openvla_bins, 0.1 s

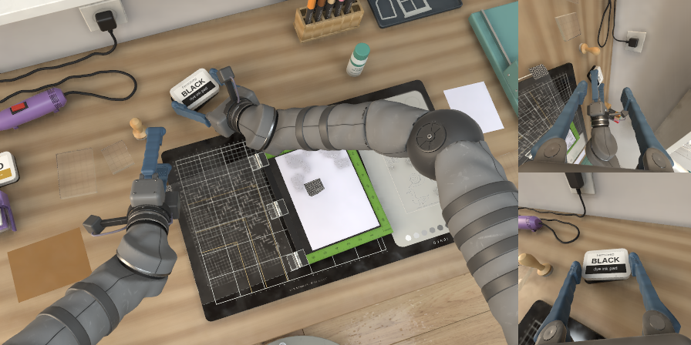R -133 -175 1086, -61 -39 69, 70 -67 23, 96. L -182 -35 903, -6 -67 74, 0 -74 -67, 70. Camera 1768, 3 -30 -95

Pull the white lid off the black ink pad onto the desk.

128 127 124 128 128 128 164 128 128 128 128 128 128 145
